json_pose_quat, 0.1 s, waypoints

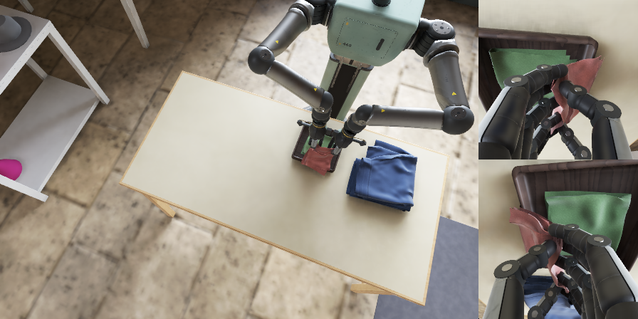R 450 -30 98, 14 12 -98, -99 -1 -14, 1, tips 0 -11 144, 23 -2 144, 0 8 147, -23 -3 145. L 447 60 98, 15 -12 -98, 99 3 14, 0, tips 0 10 144, 23 2 144, 0 -8 147, -23 2 145. Base. Camera 1143 -73 1443, -33 -18 -93, -39 92 -3
{"right": {"position": [0.450, -0.030, 0.098], "rotation": [0.092, -0.709, 0.699, -0.010], "gripper": 0.001, "thumb": [0.000, -0.011, 0.144], "index": [0.023, -0.002, 0.144], "middle": [0.000, 0.008, 0.147], "ring": [-0.023, -0.003, 0.145]}, "left": {"position": [0.447, 0.060, 0.098], "rotation": [0.094, 0.698, 0.710, 0.008], "gripper": 0.000, "thumb": [0.000, 0.010, 0.144], "index": [0.023, 0.002, 0.144], "middle": [0.000, -0.008, 0.147], "ring": [-0.023, 0.002, 0.145]}, "base": [0.000, 0.000, 0.000]}

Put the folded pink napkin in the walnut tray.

{"right": {"position": [0.444, -0.031, 0.094], "rotation": [0.081, -0.710, 0.700, -0.001], "gripper": 0.000, "thumb": [0.000, -0.004, 0.141], "middle": [0.000, 0.000, 0.144], "ring": [-0.023, -0.006, 0.144]}, "left": {"position": [0.441, 0.059, 0.094], "rotation": [0.084, 0.698, 0.712, -0.002], "thumb": [0.000, 0.001, 0.139], "middle": [0.000, -0.002, 0.145], "ring": [-0.023, 0.005, 0.144]}, "base": [0.000, 0.001, 0.000]}
